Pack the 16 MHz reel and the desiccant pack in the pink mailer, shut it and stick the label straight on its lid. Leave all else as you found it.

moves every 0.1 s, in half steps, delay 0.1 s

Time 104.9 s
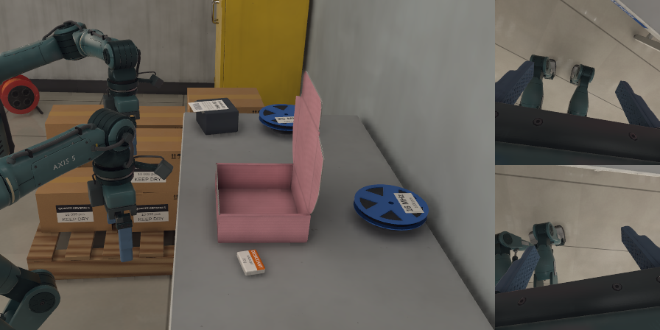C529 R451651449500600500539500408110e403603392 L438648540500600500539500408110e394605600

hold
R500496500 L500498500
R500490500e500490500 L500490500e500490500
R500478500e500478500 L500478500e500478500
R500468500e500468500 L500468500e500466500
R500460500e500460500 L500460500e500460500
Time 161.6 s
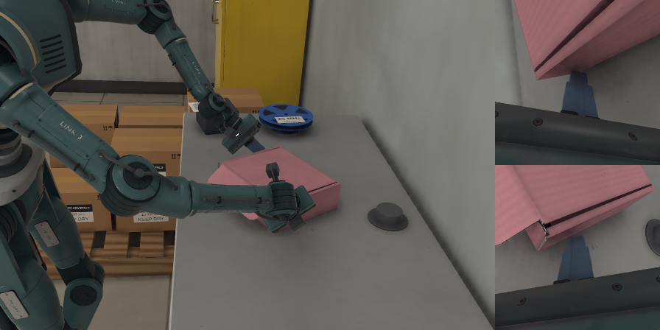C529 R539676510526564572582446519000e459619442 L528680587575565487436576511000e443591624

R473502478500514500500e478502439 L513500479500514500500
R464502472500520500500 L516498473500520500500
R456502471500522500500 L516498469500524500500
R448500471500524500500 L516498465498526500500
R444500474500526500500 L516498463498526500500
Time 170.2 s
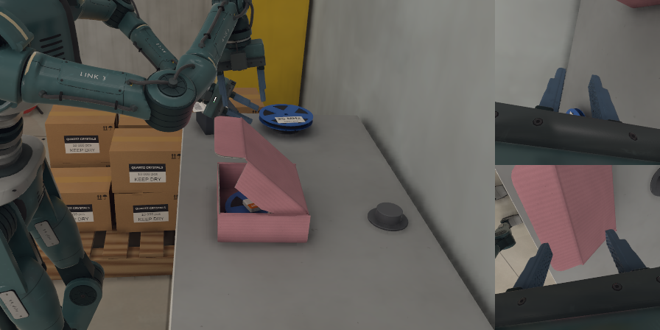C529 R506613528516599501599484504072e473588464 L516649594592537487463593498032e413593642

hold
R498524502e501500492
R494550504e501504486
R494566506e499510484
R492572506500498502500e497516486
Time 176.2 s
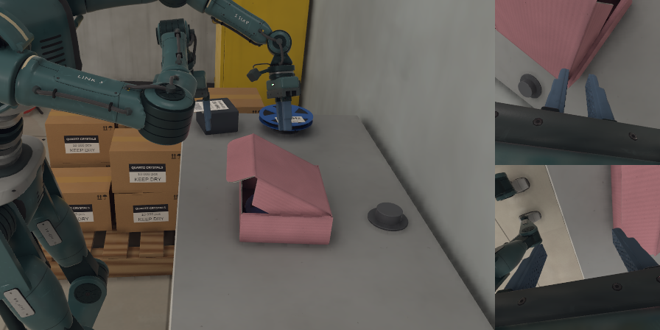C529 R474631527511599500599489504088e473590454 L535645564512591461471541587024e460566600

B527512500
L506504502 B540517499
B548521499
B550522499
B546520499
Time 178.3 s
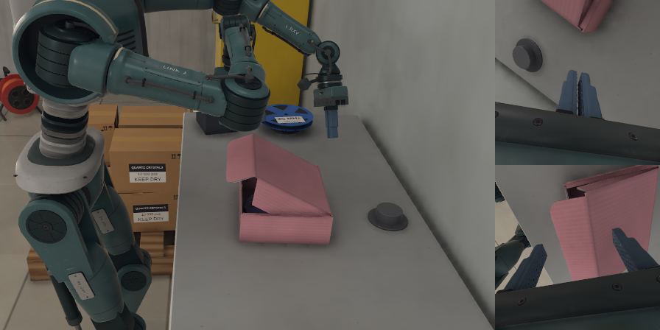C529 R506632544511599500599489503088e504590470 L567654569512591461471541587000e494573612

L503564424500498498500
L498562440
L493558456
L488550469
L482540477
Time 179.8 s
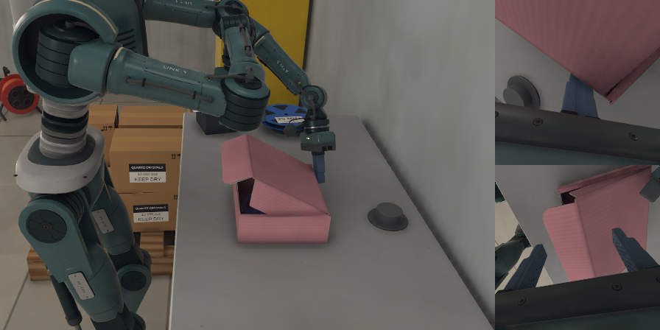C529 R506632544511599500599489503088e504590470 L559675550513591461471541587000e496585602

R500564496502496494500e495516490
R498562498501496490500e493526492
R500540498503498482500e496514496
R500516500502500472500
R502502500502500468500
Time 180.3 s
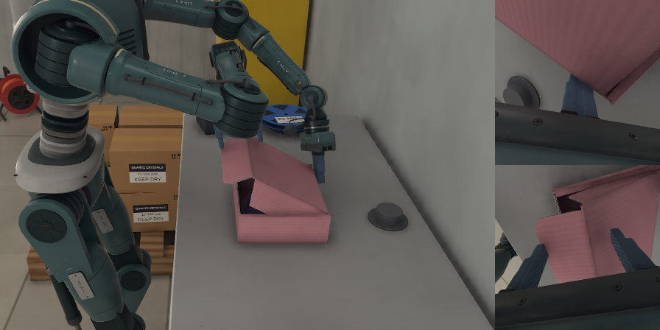C529 R506646543522598501597478506084e504593468 L559675550513591461471541587000e496585602

R500502502502500468500
R504506502502500472500
R508512501502500476500
R514518499501500486500
R518520499
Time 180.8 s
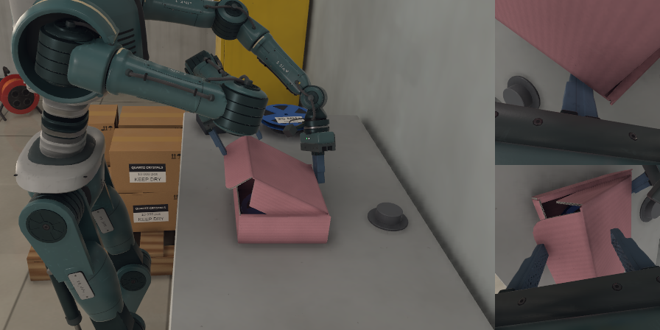C529 R507648544546589503588454505084e504593471 L559675550513591461471541587000e496586602

R524518498
R526516500
R526514500
R524510500500500498492
R518508501
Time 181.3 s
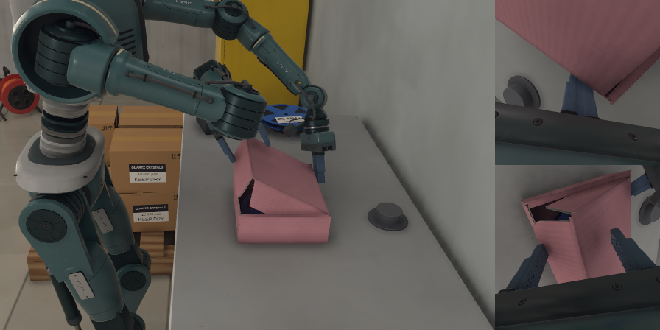C529 R512653544546589503588454505084e503594470 L559675550513591461471541587000e496586602

R514508501500500498490
R510508499
hold
R504502500
R504502500
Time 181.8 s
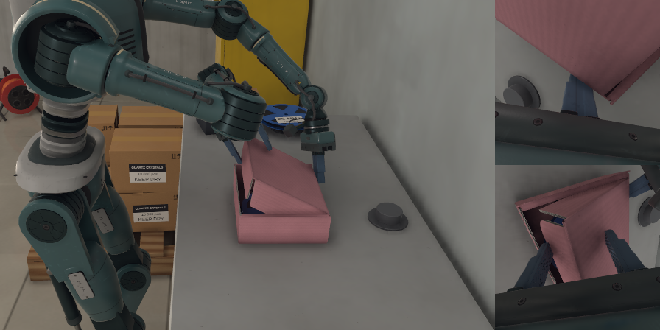C529 R514654544547588503588453505070e503595469 L559675550513591461471541587000e496586602

hold
hold
R502502496498500500488
R500504494
R500512494500498496500
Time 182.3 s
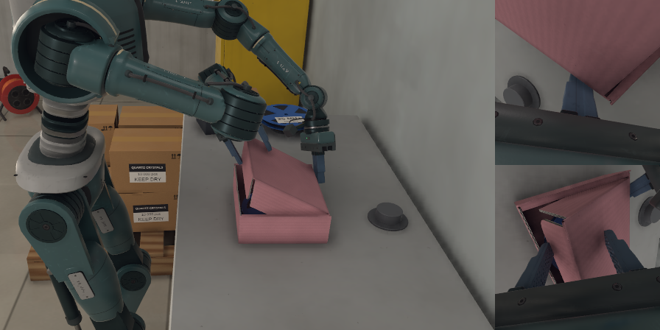C529 R514655544546589502588454505064e503595469 L559675550513591461471541587000e496586602

R498520496500498496497
R498524496500500494500
R496528498499502492500
R496532498499500492500
R496532498500500494503
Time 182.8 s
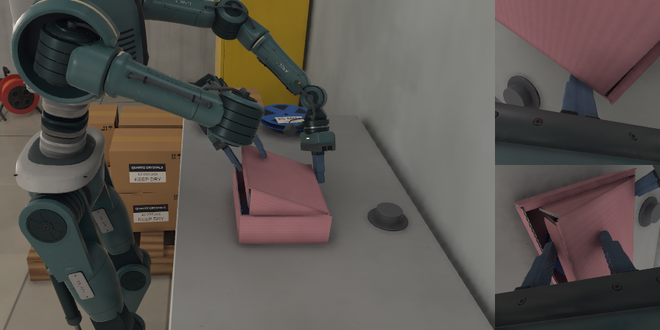C529 R513660543552585503585448506058e502598470 L559675550513591461471541587000e496586602

R498522498498502506500
R500512500497502520506
R498508498498500528500e503490492
R494508498498500530506
R490508499498500532500
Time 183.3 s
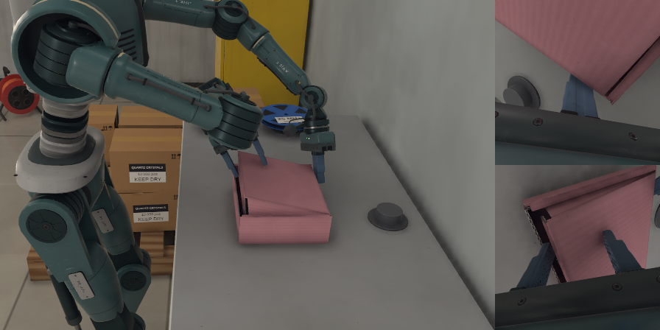C529 R512664543541591502591459506070e502599469 L559675550513591461471541587000e496586602

R486508499498500532505
R484510499498500532500
R484512499498502530504
R488516499498502528500
R492516499498500526500
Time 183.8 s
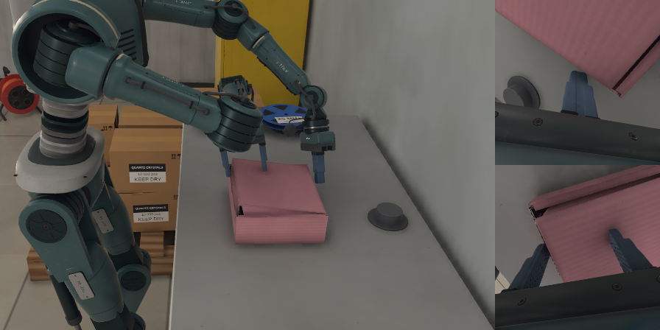C529 R509666543515599501599485506080e501600468 L559675550513591461471541587000e496585602

R494516498497500522500
R496514500499500516500
R498510500499500508500
R498500500498500504460 L502496502500500500532
R500476500 L505478516
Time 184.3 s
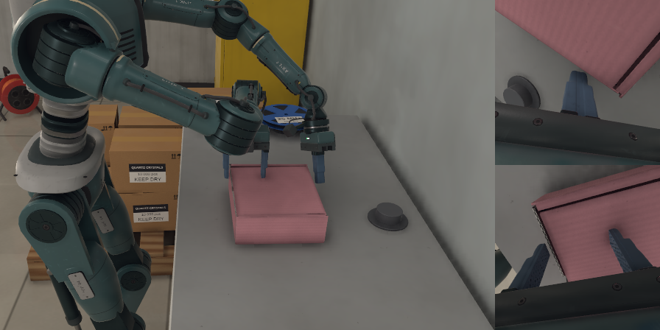C529 R509668543501600500600499506081e501602469 L559675550513591461471541587000e496585602

R502448494500502500460 L510456531
R510438465508508497460 L509440545498496498500
R517448431514514497460 L502440556496490494500
R526466406518520497460e480476381 L487454575489476485500
R529482398518522495460e463484374 L472468586482462477500e444458624
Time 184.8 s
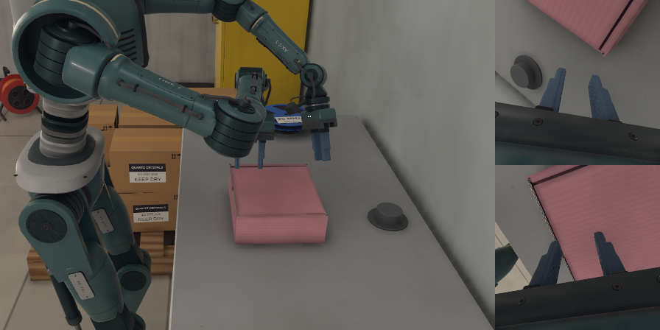C529 R511656532502600507600498499040e501597458 L560662561519590460468544584032e494576612

R525490402518520495465e450492383 L462478589478458475500e432470615
R524492408518518497500 L461482579478460475500e445452578
R519494427514514497500 L459492543479472485500e458482555
R513498455508510499500 L469498510484486495500e452544561
R508500477502506500500e489498487 L492496525494488494500e440578566
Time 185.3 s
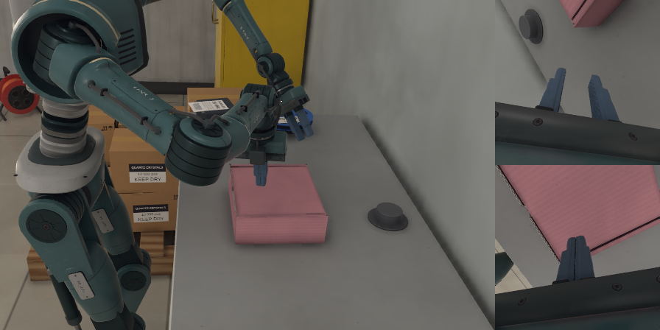C529 R518653509509597521598495481000e488593429 L550658579548575455454565561032e480566637

R507500481502504500500 L503492542499486492500e447560550
R505498480504504498500 L498492532497488492500
R504498478504504498500 L493494517495490492500
R507498480504504500500 L493498517496490494500
R507498480504504500500 L493498520496490494500
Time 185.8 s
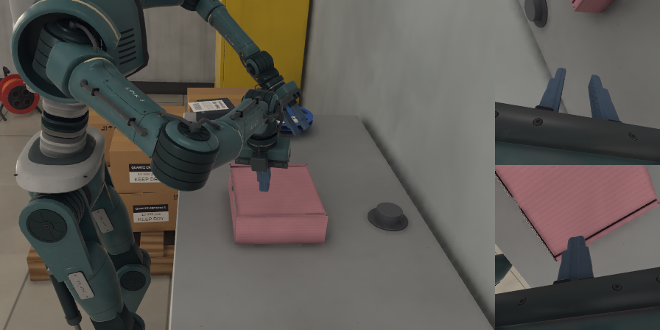C529 R519653503510597523597495477000e484592423 L549656587558571459452570553032e467579649

R506498478504506500500 L491496519496492494500
R505498480504504500500 L491496517496492494500
R506498472504506498500 L490494525493488492500
R513496453508510497500 L479492544487478489500
R520494435512514497500 L470490562485470483500
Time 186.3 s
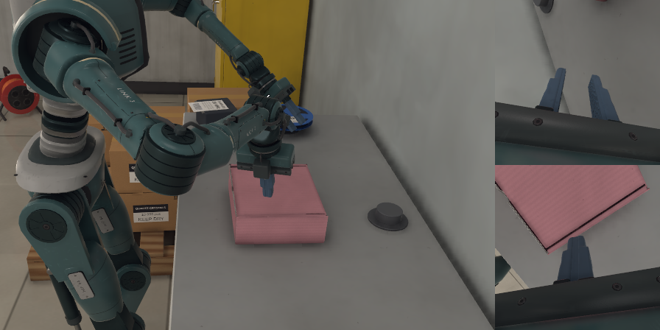C529 R521652496513596527596495472000e479591418 L546655593566564462451576544032e458585654

R519494433512514497500 L470488564485470481500
R512496447510510497500 L479488548489476485500e427544513
R512496463508508497500 L488492531491484489500e442546502
R510498469506506498500 L490494529493486490500e444550496
R508498469506506498500 L490494529493486492500e443552490
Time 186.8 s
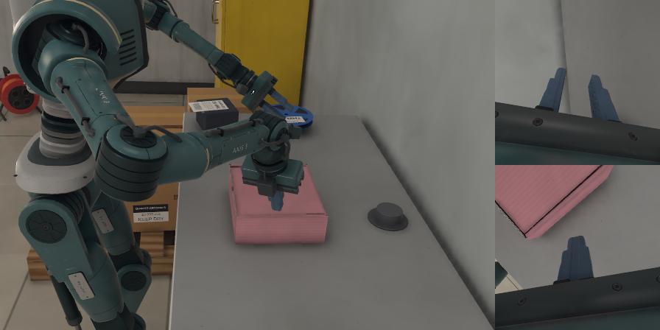C529 R526651482518592534592496461000e467588408 L540652606581551472455586525032e437598660

R508498469506506500500 L488494531493486492500e443554486
R510496469506508500500 L486494531493486490500e443552482
R513496457508510497500 L484494537491484491500e438554474
R519492427512514497500 L481490547489478487500e425566461
R524492410516518497500 L477490548489478487500e429562457
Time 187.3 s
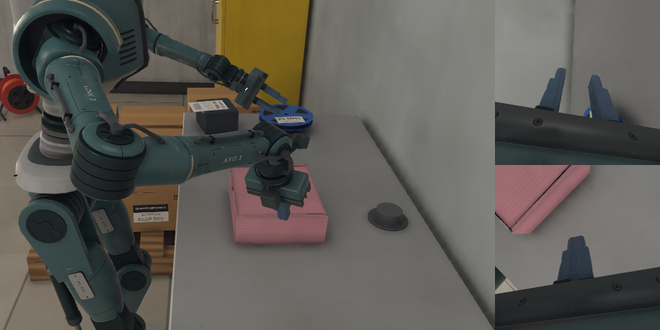C529 R529650471523589538589497454000e461586404 L536650615588542480459590512032e421612656

R521492420514516497500 L486496529495486492500
R516494445510512497500 L499498510
R508498473 L502500502
hold
R500500500500500498500
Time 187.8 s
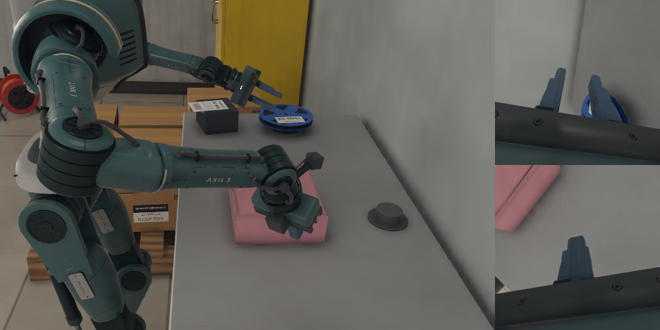C529 R533648456529585544583500445000e452582400 L533650620592538487463593506032e412620650

hold
hold
B499499502
B495497511
L500500500 B490494526
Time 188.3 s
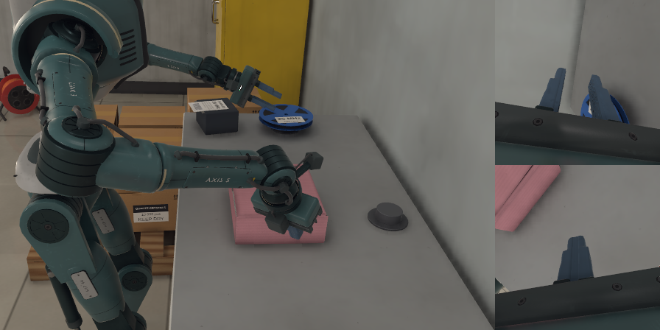C529 R533648456530585544584499445000e452582400 L533650621592538487463593506032e411620649

B485491541
B480487554
B477485563
B475483569
B474483571
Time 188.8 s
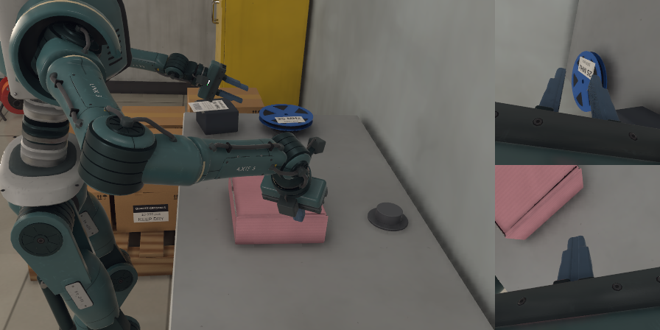C529 R536648473521585549592499462000e464582402 L504650634593538505462593499032e384620641

B475483569
B477484564
B480486556
B484489545
B489493531
